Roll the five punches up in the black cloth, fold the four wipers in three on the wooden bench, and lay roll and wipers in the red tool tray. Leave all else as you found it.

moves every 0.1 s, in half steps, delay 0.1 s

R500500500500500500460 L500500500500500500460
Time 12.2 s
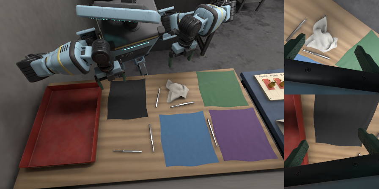C560 R456646348500600500592500538110e381608345 L546645381500600501593500537110e604604429

R507502491500500500460 L502502493500494500460
R518506480500502500460 L503506484498488501460
R530512466500504500460 L505512473498480501460
R538516454500506500461 L508516463500470500460
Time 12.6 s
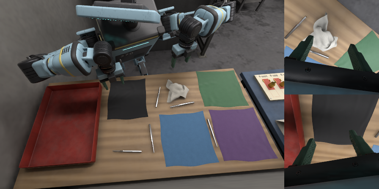C560 R458647345500600500593500537067e383608344 L546646379500600500590500543070e604605429

R545516447500508500500 L508516459500466500473
R546516447500508500500e545500483 L508516459500466500500
R546516447498506501500e546498485 L509516460500466500500
R546516447498506501500e546502485 L509516460498466501500
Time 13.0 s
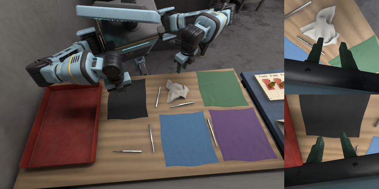C560 R468650334500600501595500532036e392609339 L548649370500600501577500564036e602605424

R546518447499506498500e548508485 L508516459498466501500
R545518447499508498500e546508487 L508518459500466500500
R545516447498508501500e549508488 L506518459500466500500
R545516449498506501500e554504491 L508516459500466500500
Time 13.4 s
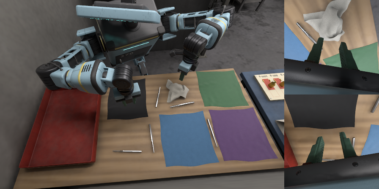C560 R478654322500600501596500527036e402610336 L550653361500600500557500582036e600606420

R547516449499506498500 L508516459500466500500
R546516447499506498500 L509518460500466500500
R546516445498506501500 L508516459498466501500e483498478
R545518447498508501500 L508516459498466501500
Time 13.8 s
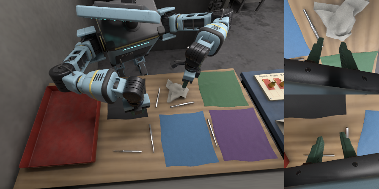C560 R488657310500600501597500522036e415612334 L552657352500600501534499594036e597607415

R545518449499508498500 L509516460499468498500
R546518447499506498500 L509520460500468500500
R543524450498506501500 L507522461498466501500
R539534456498506501500 L508528463500466500500
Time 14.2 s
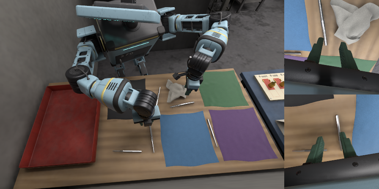C560 R498661299500600501599500517036e429615334 L554661343500600500509500600036e593608410

R529544468497506499500 L506540470500468500500
R513550483 L503550480498474501500
R504546494500504500500 L501550491500480500500
R500536500 L499544498500486500500e500512496
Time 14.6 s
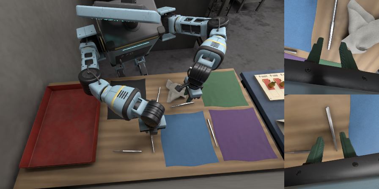C560 R503671293500600500599500513036e439621335 L555670337500600500486500599036e591612406

R501522502 L500530500
L500510500499498498500
R500500500
hold
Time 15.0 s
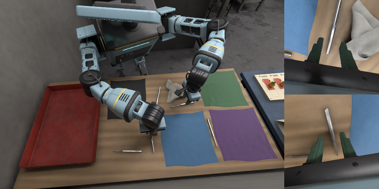C560 R503675293500600500599500512036e439624335 L555675337500600500481500598036e591613405

hold
R499506498 L500506500
R499516498 L503516501
R500526496 L504526500
R500534496 L504534500
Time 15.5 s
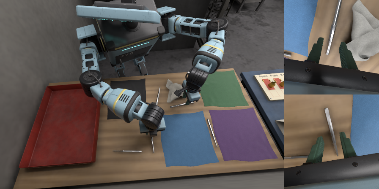C560 R503677293500600500599500512036e439625334 L555677337500600500482500598036e591614405

R500540494 L504540500
R500542494 L505542502
R500534496 L505534502
R501524497 L503524501
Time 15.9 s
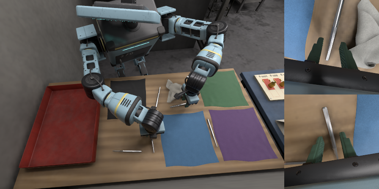C560 R503685291500600500599500512036e440629334 L556685338500600500482500598036e592618404

R499512498 L502512499
R500506500 L500506500
hold
L500500500
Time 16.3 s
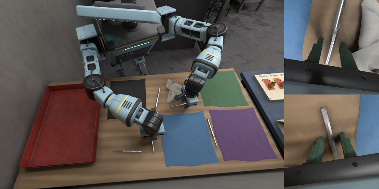C560 R503688291500600500599500512036e440631334 L556688338500600500482500598036e593620404

R500502500500500500464 L500500500500500500464
hold
hold
hold
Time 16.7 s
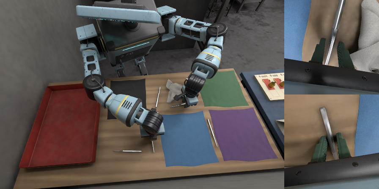C560 R504688291500600500599500512015e440631334 L556689338500600500482500598020e593620404

hold
R497500499
hold
L500498500
R500498500
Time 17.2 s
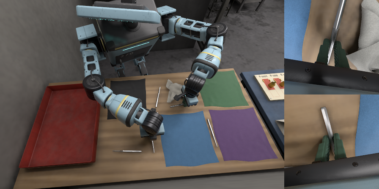C560 R503688291500600500599500512011e440631334 L556689338500600500482500598013e593620404

hold
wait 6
Le504516499
Le511534502
L500500500e510542503
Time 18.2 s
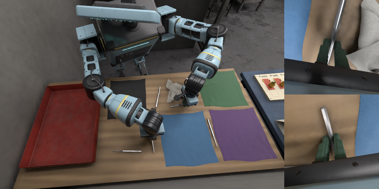C560 R503688291500600500599500512011e440630334 L556688338501600500482500598013e593621404

Re500496500 Le506542500
Le507544502
Le504542500
R501492502 L500494500501500502500e502532499
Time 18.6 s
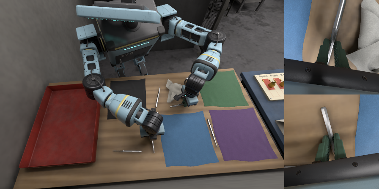C560 R503688291500600500599500512011e440630334 L556688338500600500482500598013e595630404

R500468500500502500500 L500474500e500506500
R498444501500506500500 L496450500
R492424501500510500500 L487430500
R479422501500518500500 L471428502500502500500
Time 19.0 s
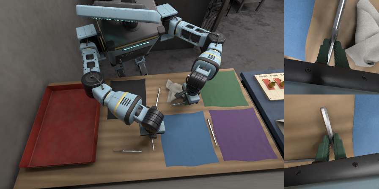C560 R503680291500600500600500509011e440626334 L556681338500600500482500598013e595633404

R460440502500526500500 L445448501
R444468504500532500500 L422474501500504500500
R437486504500534500500 L413490500500504500500
R437496504500534500500 L411498501500504500500
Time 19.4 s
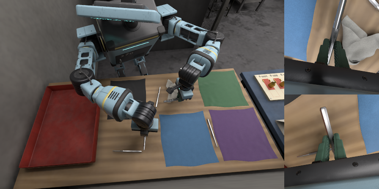C560 R494669292500600500599500489011e431619334 L543671338500600500484500599013e590627400

R440498505500534500500 L411500501
R440498505500534500500 L411500501500504500500
R437498504502534499500 L411498501
R437498504502534499500 L411498501500504500500
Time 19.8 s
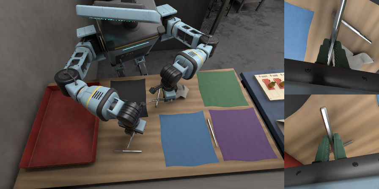C560 R480668293500600500593500463011e416618333 L523671338500600500486500599013e579627392

R439498503500534500500 L411500501e443488472
R440498505500532500500 L413500502
R440498505500534500500 L413498502499504503500
R437498504501534502500 L411500501
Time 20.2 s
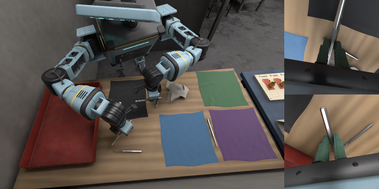C560 R467668294500600500581500441011e403618334 L504671338500600500488500599013e566625385

R437498504501534502500e450496514 L411500501500504500500
R439498503500534500500e449496517 L412500503
R440498505500534500500e447498519 L413504502500504500500
R440496505500532500500 L423514501
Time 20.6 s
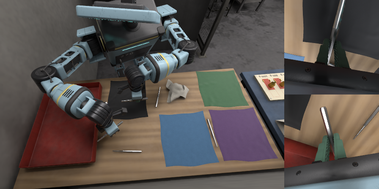C560 R453668295500600500562500422011e391617337 L484672338500600500491500600013e551625380

R446498505500528500500 L447536500
R456498503500524500500 L472548500e477512496
R468498501500518500500 L491544499e493506498
R479498501500512500500 L498530501
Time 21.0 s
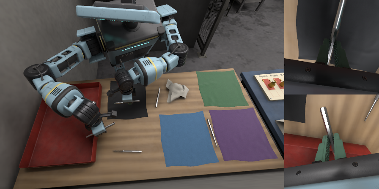C560 R442668295500600500545500411011e381618341 L474680338500600500492500600013e540627378

R490500502
hold
L502498499
hold
L500500500
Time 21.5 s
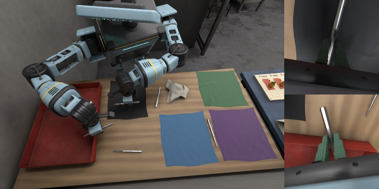C560 R440668296500600500542500409011e379618342 L474683338500600500492500600013e540628378

hold
R499500498500502500500
hold
R500500500500500500500
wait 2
L498508501
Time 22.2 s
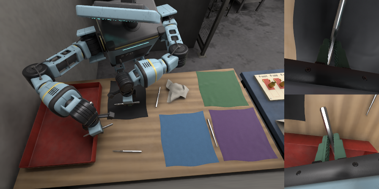C560 R440668295500600500541500409011e379618342 L474683338500600500492500600013e540628378

L496518500
L494524500
L494522502
L496512501
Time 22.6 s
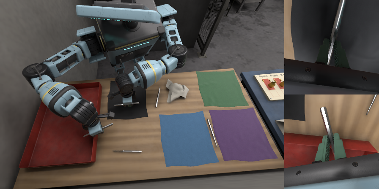C560 R440668295500600500541500409011e379618342 L473686338500600500492500600013e539630378

hold
L500500500
hold
L500500500500502500510
L500500500500502500508
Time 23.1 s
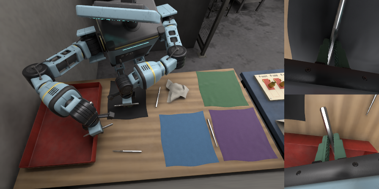C560 R440668295500600500541500409011e379618342 L473688339500600500492500600013e539631378

L500500500500500500500
hold
hold
hold
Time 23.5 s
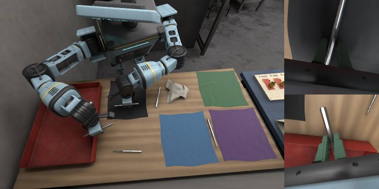C560 R440668295500600500541500409011e379618342 L473688339500600500493500600021e539631378

L500476500e500500500
L503452501500502500500e500492500
L510436503500510500500e508470504
L518434504500518500500e514466503
